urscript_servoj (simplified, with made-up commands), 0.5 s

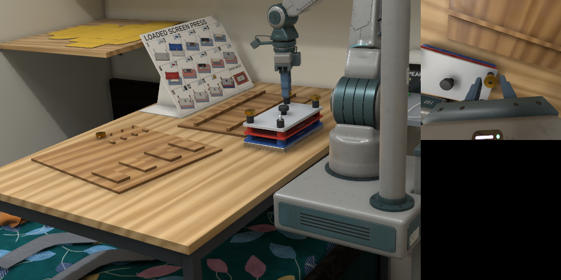R joints 83 35 59 108 -36 58 -29, 425 -291 947, -1 -1 -100, 38 -93 0, 41. Torso joints 481. Base. Camera -539 1342 1461, 58 -75 -33, -80 -59 -7
servoj([1.4438, 0.6083, 1.0357, 1.8928, -0.6306, 1.0166, -0.5136])
rq_move(160)
set_torso([0.481])
set_base([0.000, 0.000, 0.0000])

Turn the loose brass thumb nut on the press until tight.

servoj([1.4414, 0.6085, 1.0337, 1.8934, -0.6306, 1.0152, -0.5126])
rq_move(252)
set_base([0.000, 0.000, 0.0002])
